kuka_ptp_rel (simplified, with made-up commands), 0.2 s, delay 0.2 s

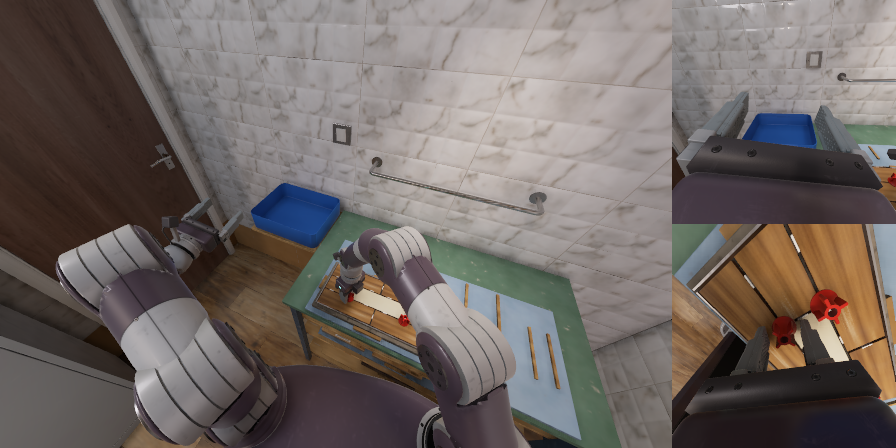R joints -32 41 30 77 0 32 160, 430 46 69, 0 0 -100, 79 -61 0, 45. L joints 60 -4 60 90 -70 -82 -160, 443 431 400, 98 -16 7, -14 -97 -21, 94. Torso joints 765. Base. Camera 22 18 824, 70 14 -70, 19 -98 0

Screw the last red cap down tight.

R: PTP_REL {A1 0.23, A2 -0.10, A3 0.07, A4 0.09, A5 0.73, A6 -0.19, A7 -24.30}
